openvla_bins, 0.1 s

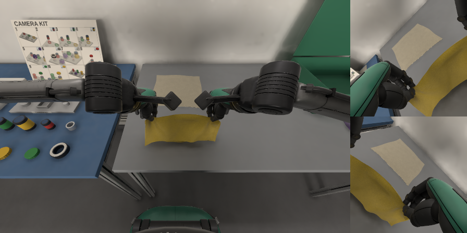R 120 5 415, 0 64 77, -16 -76 63, 0, tips 17 46 121, 21 58 125, 4 54 124, -12 52 122, -27 54 109. L -77 4 417, -1 63 78, -16 77 -62, 0, tips 18 -47 122, 23 -59 126, 4 -52 124, -13 -49 122, -27 -52 110. Base. Head 0 43. Camera 475, 0 -63 -78

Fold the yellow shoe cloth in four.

128 130 133 123 128 128 0 128 128 128 128 128 128 128 128 128 128 128 128 128 128 128 128 130 133 123 128 128 0 128 128 128 128 128 128 128 128 128 128 128 128 128 128 128 128 128 128 128 128
